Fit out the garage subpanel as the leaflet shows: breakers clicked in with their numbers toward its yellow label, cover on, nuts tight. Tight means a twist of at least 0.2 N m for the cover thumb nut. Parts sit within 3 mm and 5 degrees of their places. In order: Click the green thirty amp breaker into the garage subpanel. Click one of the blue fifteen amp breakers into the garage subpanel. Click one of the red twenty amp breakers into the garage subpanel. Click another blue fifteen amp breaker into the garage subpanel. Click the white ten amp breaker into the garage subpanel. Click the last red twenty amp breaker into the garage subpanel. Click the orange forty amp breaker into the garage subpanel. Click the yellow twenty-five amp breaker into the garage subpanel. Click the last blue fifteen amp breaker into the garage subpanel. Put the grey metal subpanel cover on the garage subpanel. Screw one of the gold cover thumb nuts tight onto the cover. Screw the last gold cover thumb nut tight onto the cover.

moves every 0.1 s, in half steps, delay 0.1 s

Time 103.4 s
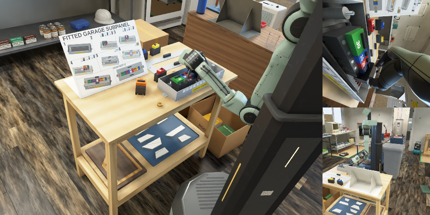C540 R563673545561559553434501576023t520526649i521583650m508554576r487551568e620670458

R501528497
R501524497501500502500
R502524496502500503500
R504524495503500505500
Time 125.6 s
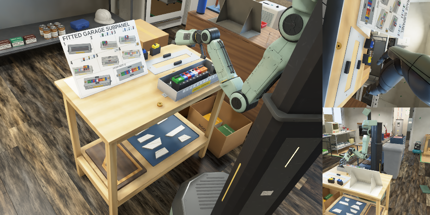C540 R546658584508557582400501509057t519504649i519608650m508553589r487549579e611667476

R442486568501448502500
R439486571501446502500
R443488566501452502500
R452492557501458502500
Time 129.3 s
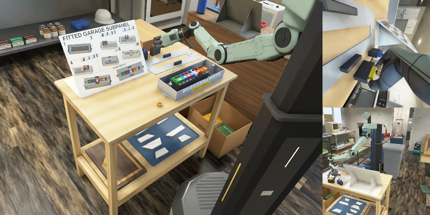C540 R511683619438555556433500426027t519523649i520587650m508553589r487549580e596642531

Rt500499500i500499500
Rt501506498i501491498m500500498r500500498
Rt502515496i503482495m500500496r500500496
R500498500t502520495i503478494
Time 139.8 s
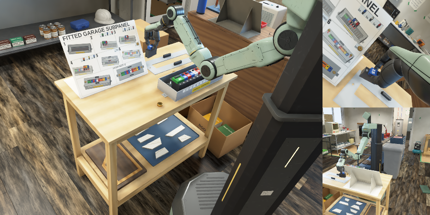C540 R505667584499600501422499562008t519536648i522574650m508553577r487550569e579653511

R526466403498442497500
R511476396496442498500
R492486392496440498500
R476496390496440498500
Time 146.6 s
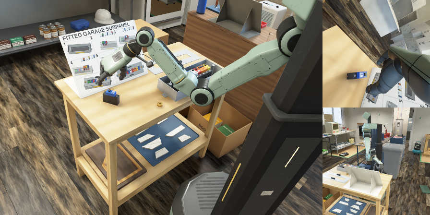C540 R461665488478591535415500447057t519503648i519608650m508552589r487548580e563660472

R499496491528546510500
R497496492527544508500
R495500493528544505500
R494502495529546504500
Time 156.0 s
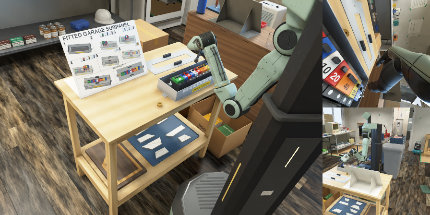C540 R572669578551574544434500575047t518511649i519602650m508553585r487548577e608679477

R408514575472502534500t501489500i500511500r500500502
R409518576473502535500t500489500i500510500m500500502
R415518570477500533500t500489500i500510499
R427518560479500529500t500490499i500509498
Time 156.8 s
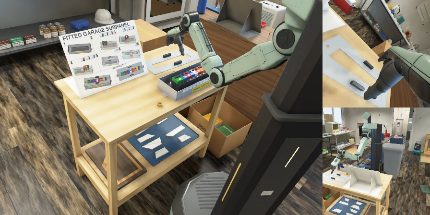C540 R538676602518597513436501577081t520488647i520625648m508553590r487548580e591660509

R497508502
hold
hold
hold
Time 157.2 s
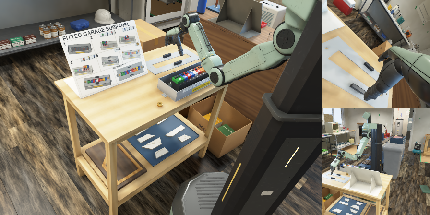C540 R538678603516598513436500577082t519487647i520625648m508553590r487548580e591660510

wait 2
R500496500
R500482500e500482500
R500466500e500464500
R500454500e500456500
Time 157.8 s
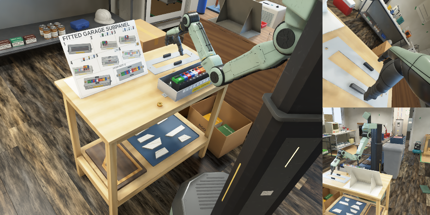C540 R538676603516598513436500577082t519487647i520625648m508553590r487548580e591658510

R502452499e499456503
R500452500e499458503
R500464500e500462500
R500480500e502470496
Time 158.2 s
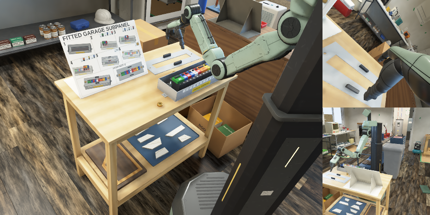C540 R538665603516598513436500577082t519487647i520625648m508553590r487548580e591648510

hold
hold
hold
hold
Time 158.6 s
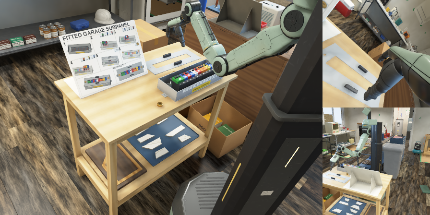C540 R538663603516598513436500577082t519487647i520625648m508553590r487548580e591645510

hold
hold
hold
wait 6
R500510500
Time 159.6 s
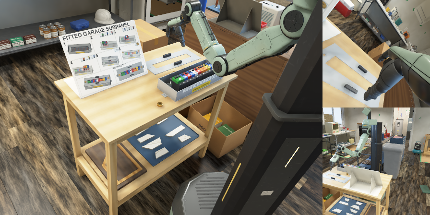C540 R538663603516598513436500577082t519487647i520625648m508553590r487548580e591645510

R500522500
R500542500
R500556500499500503500
R500552500
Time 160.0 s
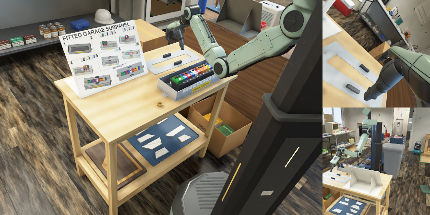C540 R537670603516598513436500577082t519487647i520625648m508553590r487548580e592646509

R500536500
R500520500
R501512497
hold
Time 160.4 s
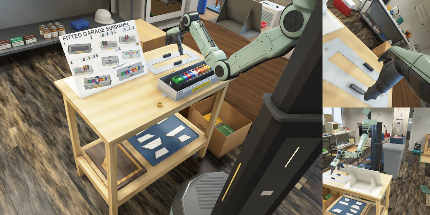C540 R537677603515598513436500577082t519487647i520625648m508553590r487548580e594648506

R500502500
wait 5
Ri501500500m500500503
Ri504500501m499503522
Ri508500501m498526547
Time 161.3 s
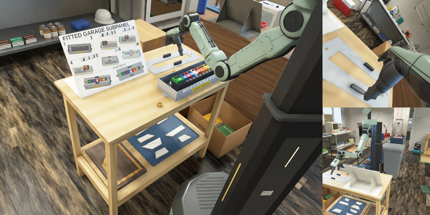C540 R537677603515598513436500577082t519487647i520625648m508552591r487548580e594648506

Ri508500501m499555553
Ri506500500m501558533
Ri503500500m502545510
Rm502523500
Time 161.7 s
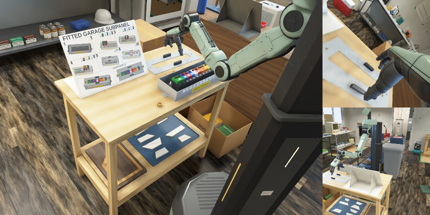C540 R537677603515598513436500577110t519487647i530624650m507609650r487548580e594648506

hold
Rm500504500
hold
hold
hold
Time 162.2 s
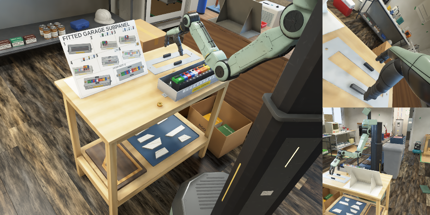C540 R537677603515598513436500577115t519487647i530623650m508626650r487548580e594648506

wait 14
R500518500
R500538500
R502550499
R500548500502500499500
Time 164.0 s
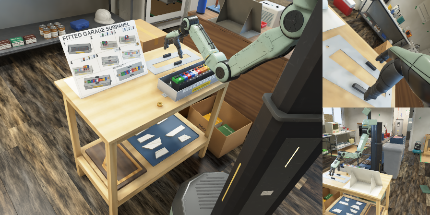C540 R537683603515598513436500577115t519487647i530623650m508626650r487548580e595649505

R500542500
R500534500
R500522500
R502512499
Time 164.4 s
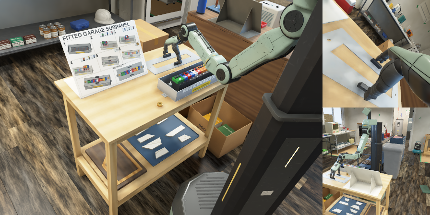C540 R537692603516598513436500577115t519487647i531624650m508626650r487548580e596651503

hold
hold
hold
Ri500502500
Rt500506502m500499500
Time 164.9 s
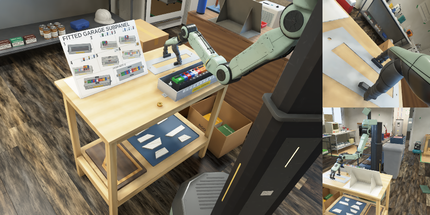C540 R538692603516598514436500577115t519487647i531625649m508626650r487548580e596651503

Rt500510502i501500500m500495500
Rt500505501i500500501m500492500
R498500501m500490500
Rt500512503i499490503m500496501r500500499
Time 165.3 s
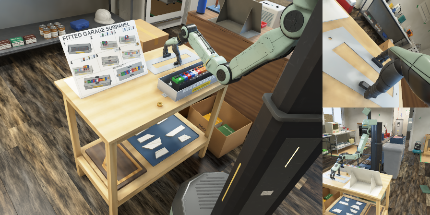C540 R538693603516598514436500577114t519490648i531625649m508622650r487548580e596651503

Rt501529504i499485504m500491501r500500497
Rt502544503i499480504m500485501r500500496
Rm500484500r500500496
Ri499480504r500500497
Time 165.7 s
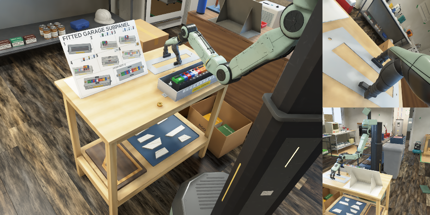C540 R537692603516598514436499577112t519491648i531624650m508621650r487548576e596651503

Rr500500497
Rr500501497
hold
R502494499r500501497
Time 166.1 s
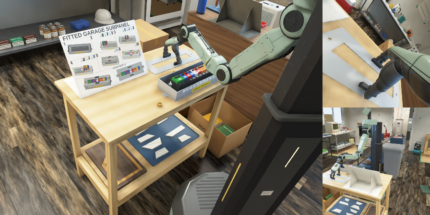C540 R537692603516598513436500577112t519491648i531623650m508620650r487549572e596651503

R503482498
R508464497r500501497
R516450492
R530442480
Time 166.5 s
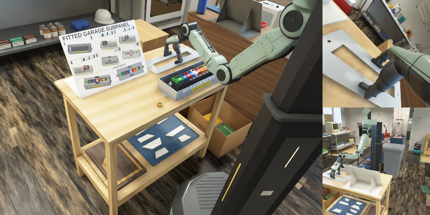C540 R539688602516598514436500577111t519490648i531622650m508620650r487550569e596651503

R541440467i499482503r500501499
R547440451
R551442436499498498500
R550448425
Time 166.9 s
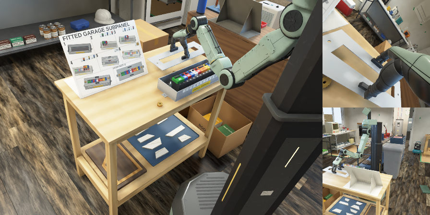C540 R548675593515598514436499577111t519490648i531622650m508620650r487551567e600654499

R547456417497498499500
R543464410
R537472405
R529478400
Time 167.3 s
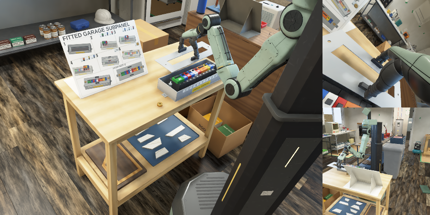C540 R558666575515598515435499576111t519490648i531622650m508620650r487551567e606660488

R523484399499498498500
R515492408
R511500420
R507508439
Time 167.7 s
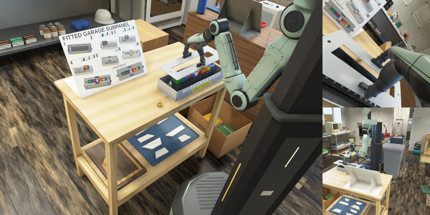C540 R563664554515598515434498575111t519490648i531622650m508620650r487551567e612665475

R504514456497498499500
R502514474
R501512487
R499508496
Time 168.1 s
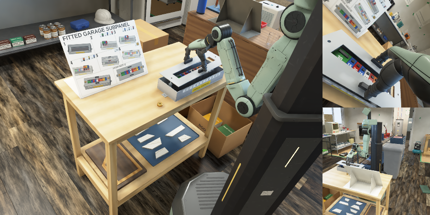C540 R564667546515598515433499575111t519490648i531622650m508620650r487551567e617667466

R499504498
hold
hold
R502502499495500503500
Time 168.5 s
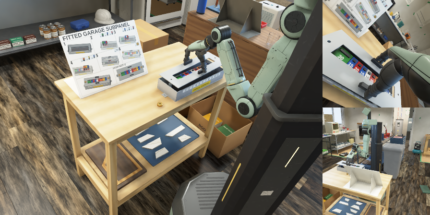C540 R563668545515598514433499575111t519490648i531622650m508620650r487551567e618667465

R503506501491502508500
R501510502
R500512500
R501512497
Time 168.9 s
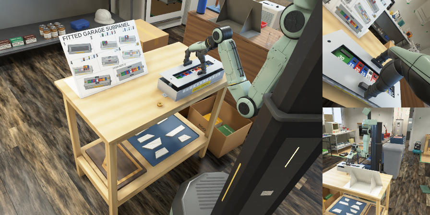C540 R564670545511599510434500575111t519491648i531622650m508620650r487551567e618667465

R500510500
R500508500
R500510500
R500512500t503543502i499483503m499485500
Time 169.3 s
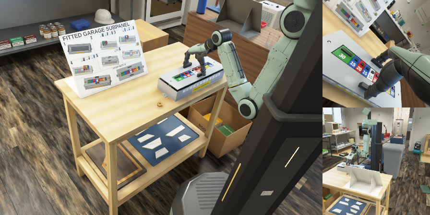C540 R564673545512599510434500575111t519491648i531622650m508620650r487551567e620667463

R502512499
R501512497
R500510500
R500504500
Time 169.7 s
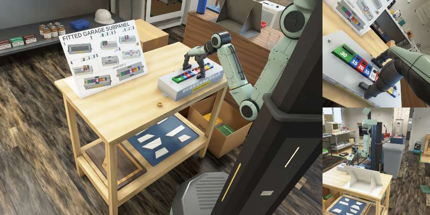C540 R564676545511599511434500575111t519491648i531623650m508620650r487551567e621667461

hold
hold
Rt495486494i502507497m501515497
Rt494483493i503507498
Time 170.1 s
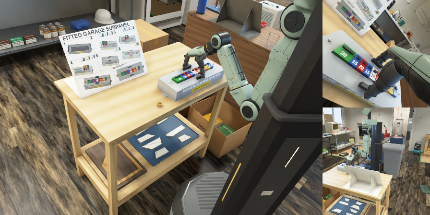C540 R564676545511599511434499575113t519489648i531623650m508622650r487551567e621667461

Rt494481492i504506498m501515497
R500504500t498489495i502506497m500511497
Rt500498499i498509496m498507499
R500500500i497512494m497505500
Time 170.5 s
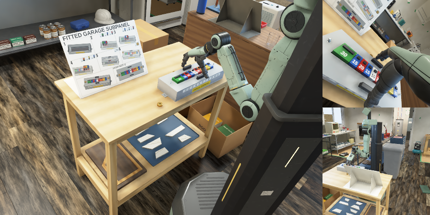C540 R564677545511599510434500575115t513471640i533632646m508641646r487551567e621667461

Rt501503501i497514493m498503500
Rt501502501i498510495m499503500
Rm499502500
hold
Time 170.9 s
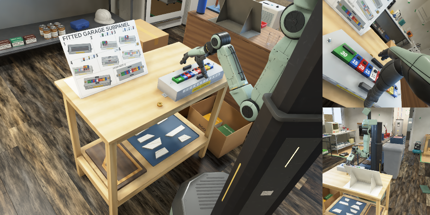C540 R564677545511599510434500575115t514474641i530646639m506645647r487551567e621667461

hold
R500488500
R500476500
R500462500
R500454500
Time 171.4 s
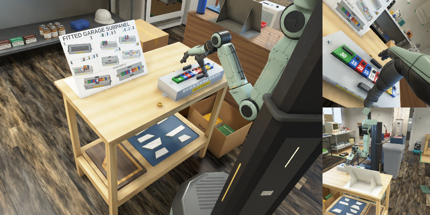C540 R564674545511599510434500575115t514474642i530645640m505645647r487551567e620667462

R500454500
R500462500
R500476500
R500488500
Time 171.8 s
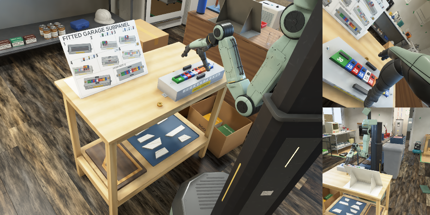C540 R564665545511599511434499575115t514474642i530645640m505645647r487551567e616666468

hold
hold
hold
R489498488498500501500t505516507i501477510m503477503r500497512
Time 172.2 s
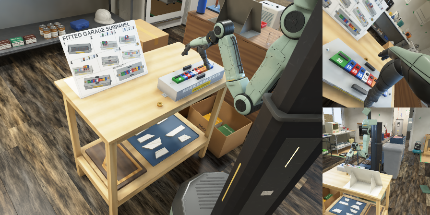C540 R564663545511599510434500575115t514474642i530645640m505645647r487551567e615666469

R477496470t505519507i501474510m503474503
R463504453497498502500t504519505i501477506m502477502
R451512439496498505500t501514502i500491500m500488501
R443518427496500505500i500494498m500490500r500500501
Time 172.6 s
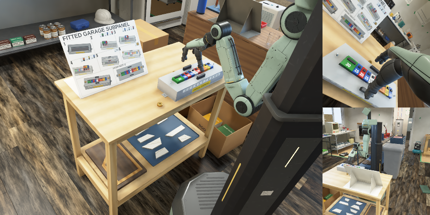C540 R556664535509599509434500575099t519496649i531614651m508616650r487548579e615667466

R439520421496500505500t500506500i500494499m500490500
R436522417495500506500t500502498i500492500m500490500
R436522417495500506500t500502498i500491500m500490500
R436524417495498506500t500505500i500490500m500495500
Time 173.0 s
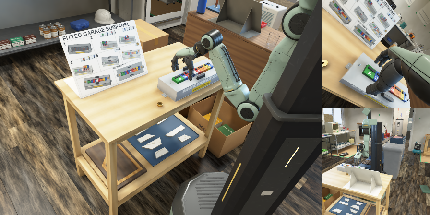C540 R543668519506600506434500575083t519503649i531606650m508604650r487548580e617667461

R436526417493498505500t500509500i500495500m500495500
R438526419493500505500t500510500i500495500m500496500
R437526422495500506500t500502500i500498500
R445528431495498506500t501512499i500490499m500491498r500500497
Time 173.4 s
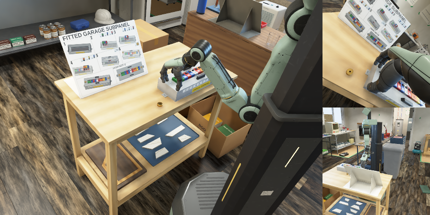C540 R527675499503600503434500575065t519512649i530597650m508597650r487548580e616667458

R456530443495498506500t500501500i500499500m500499500r500501500
R469528461t500501500i500501500m500501500r500500501
R481526476497500502500t500498500i500504500
R493518490m500502500
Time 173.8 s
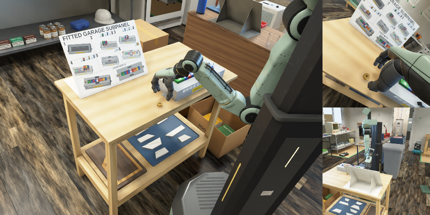C540 R520681489500600500433500575061t520515649i531596650m508596650r487548580e616667457

R499512498i500501500m500501500
hold
R500502500
hold
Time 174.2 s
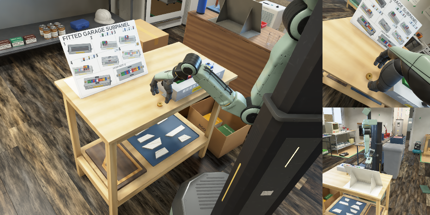C540 R520683489500600500433500575061t520516649i531596650m508597650r487548580e617667457

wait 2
R500514500t500504500i500497500m500497500
R500528500t500507500i500493500m500493500
R500534500t500510500i500490500m500490500
R500536500t500511500i500489500m500490500
